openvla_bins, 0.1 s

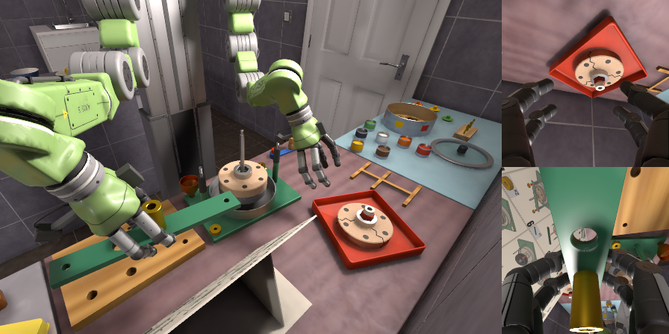R -161 111 429, 31 61 73, -56 -50 66, 26, tips 18 -22 146, 18 20 145, -18 27 146, -18 -26 146. L 192 14 663, 46 84 29, 51 -52 69, 81, tips 18 50 147, 18 -47 147, -18 -46 147, -18 46 147. Base. Camera 590, 1 -80 -59

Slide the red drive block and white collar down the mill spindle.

128 128 128 128 128 128 22 128 128 128 128 128 128 128 128 128 128 128 128 145 137 128 127 121 121 153 128 129 128 128 124 128 128 124 128 128 132 128 128 128 128
